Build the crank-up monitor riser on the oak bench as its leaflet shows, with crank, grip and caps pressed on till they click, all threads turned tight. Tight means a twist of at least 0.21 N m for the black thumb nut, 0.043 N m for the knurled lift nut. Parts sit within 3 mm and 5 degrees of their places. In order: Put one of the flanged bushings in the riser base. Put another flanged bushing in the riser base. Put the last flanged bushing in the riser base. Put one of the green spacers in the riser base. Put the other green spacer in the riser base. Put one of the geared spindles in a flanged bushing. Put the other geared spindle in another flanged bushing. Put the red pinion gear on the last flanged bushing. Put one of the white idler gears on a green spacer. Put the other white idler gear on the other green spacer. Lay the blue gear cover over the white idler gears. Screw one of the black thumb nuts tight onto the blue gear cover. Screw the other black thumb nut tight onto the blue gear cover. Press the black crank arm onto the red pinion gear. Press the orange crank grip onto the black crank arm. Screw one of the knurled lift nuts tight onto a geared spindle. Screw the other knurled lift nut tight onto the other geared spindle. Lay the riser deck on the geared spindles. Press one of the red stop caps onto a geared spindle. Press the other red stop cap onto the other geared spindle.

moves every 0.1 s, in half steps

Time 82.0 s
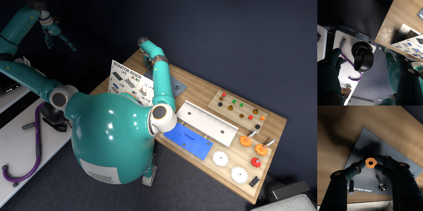C558 R485748487527596494594473480019t500482645i512518646m488517646e495674423 L360664455500600500596500473126t500575645i512426647m488426647e315641405

R497504499
R496502500
hold
R499500498501500502500
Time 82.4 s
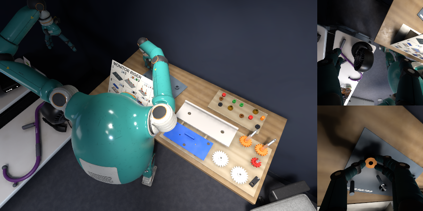C558 R484748487527596494594473480019t500482645i512518646m488517646e494674423 L360664455500600500596500473126t500575645i512426647m488426647e315641405

R500502500500500504500
R501500502501500506500m500494498
R502502499502500511500
R502500499503500512500
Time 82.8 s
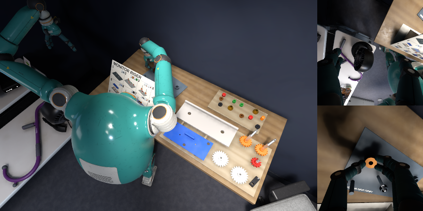C558 R484749487521598495596479480019t500482645i512519646m488517646e498673423 L360664455500600500596500473126t500575645i512426647m488426647e315641405

R502502499504500514500
R503502501504500514500
R503500501501500509500
hold
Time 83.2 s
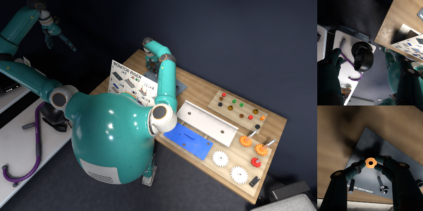C558 R485749487514599497597486479019t500482645i512518646m488517646e504672422 L360664455500600500596500473126t500575645i512426647m488426647e315641405

hold
hold
R502500499504500507500t500509497i500492498m500493498
R503500498507500512500t500515494i500487496m500488496
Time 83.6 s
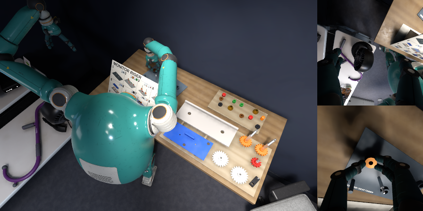C558 R485749487510599499597490479018t500482645i512518646m488516646e506671422 L360664455500600500596500473126t500575645i512426647m488426647e315641405

R504502500506500510500t500518492i500484494m500486494
R503502501502500508500t500513495i500488496m500490496
R500502500501500506500t500504499i500497499m500497499
Rt500499500i500502500m500502500
